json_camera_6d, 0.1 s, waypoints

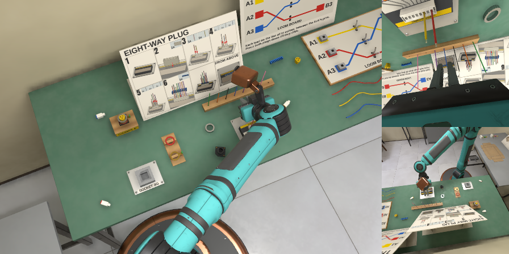R 192 -93 1412, -27 -33 90, -92 36 -14, 12. Camera 1392, 0 -37 -93
{"arm": {"position": [0.192, -0.093, 1.412], "rotation": [0.277, 0.871, 0.406, -0.922, 0.360, -0.144], "gripper": 0.012}}

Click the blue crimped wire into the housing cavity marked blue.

{"arm": {"position": [0.176, -0.125, 1.435], "rotation": [0.278, 0.881, 0.382, -0.924, 0.354, -0.146], "gripper": 0.012}}
